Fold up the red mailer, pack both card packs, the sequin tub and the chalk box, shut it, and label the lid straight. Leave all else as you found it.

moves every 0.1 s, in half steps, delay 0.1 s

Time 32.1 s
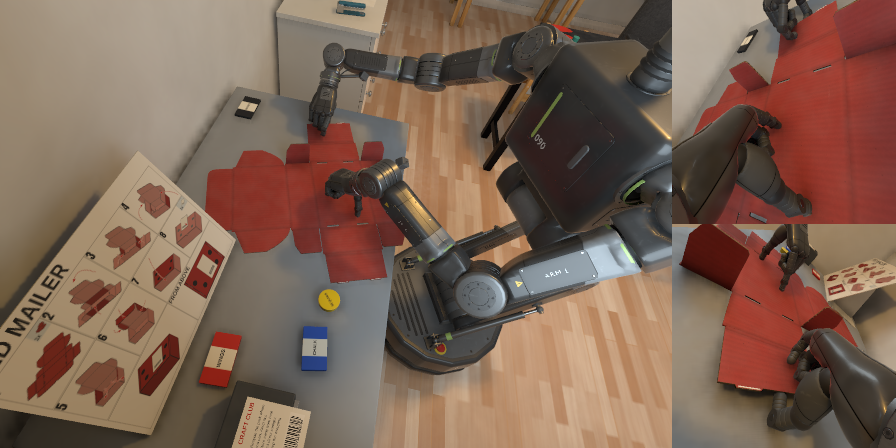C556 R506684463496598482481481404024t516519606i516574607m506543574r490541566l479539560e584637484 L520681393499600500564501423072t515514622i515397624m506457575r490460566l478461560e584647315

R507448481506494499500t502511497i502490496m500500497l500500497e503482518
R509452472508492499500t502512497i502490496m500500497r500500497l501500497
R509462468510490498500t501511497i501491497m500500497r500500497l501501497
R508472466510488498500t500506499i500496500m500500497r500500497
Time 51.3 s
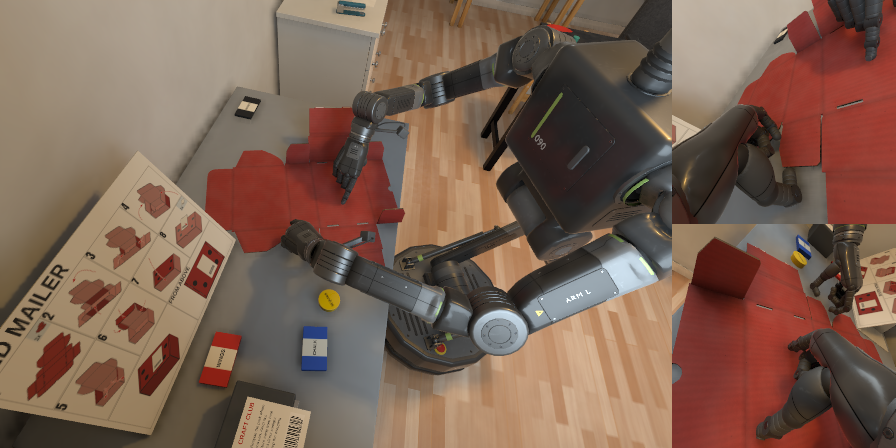C556 R526681405500600501463500407074t515487622i515608623m506544574r490540566l479539559e589647478 L494683354489598516554520418025t517481607i516425608m506457575r490460566l479461560e582640297

Ri500501499 L497508507
L496506511
L496504511
L497498509
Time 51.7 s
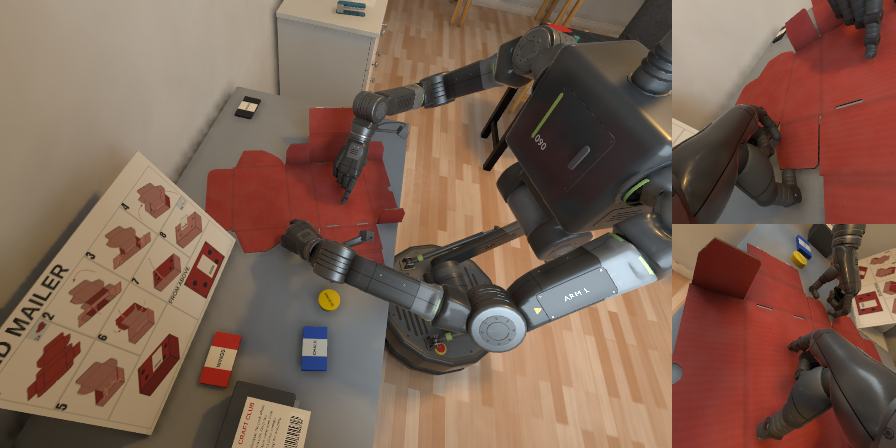C556 R526681405500600501464500407074t515487622i515608623m506544574r490540566l479539559e589647478 L494684355489598516554519418026t516482606i516425608m506457575r490460566l479461560e581640299

Rt499506501 L499488508500500500500
L498476511
Ri501502499 L498466513t501499499
L497460517
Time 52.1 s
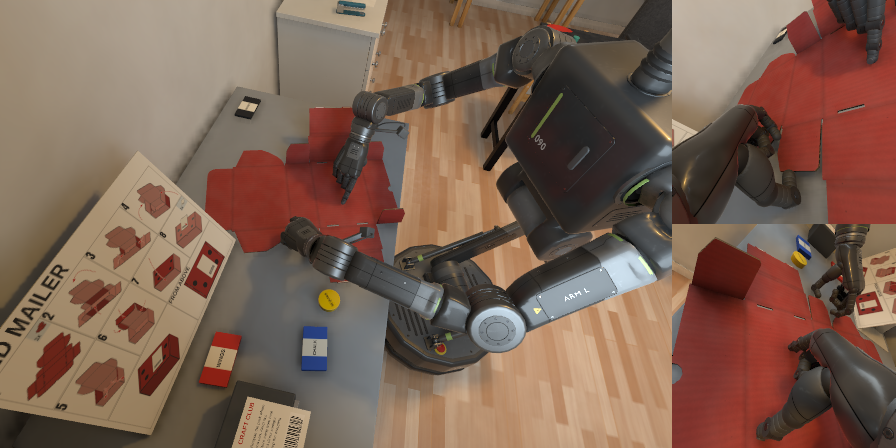C556 R526681405500600500464500407074t515486622i515608623m506544574r490540566l479539559e589647478 L494681356489598515554519418027t515483608i516425608m506457575r490460566l479461560e581640298

L497462517
Ri502502499 L500494498t502498498
L504532477
L505552471t502498499
